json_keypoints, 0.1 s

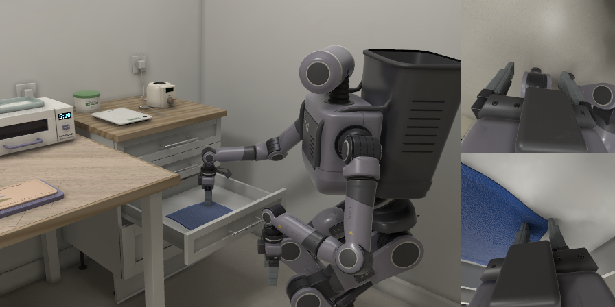R 483 -391 449, 1 0 -100, -6 -100 0, 40. L 278 179 454, 0 0 -100, 0 -100 0, 94. Camera 484 1511 1324, -5 -94 -33, -100 4 2
{"right": {"points": [482.5, -391.6, 569.2, 484.9, -361.6, 449.3, 481.3, -421.2, 449.2]}, "left": {"points": [278.1, 178.9, 574.5, 278.1, 121.9, 454.5, 278.1, 235.9, 454.5]}}

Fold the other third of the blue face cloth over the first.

{"right": {"points": [482.0, -390.9, 566.2, 483.7, -366.4, 446.2, 480.7, -416.0, 446.3]}, "left": {"points": [278.2, 178.9, 574.6, 278.2, 121.8, 454.6, 278.2, 235.8, 454.5]}}
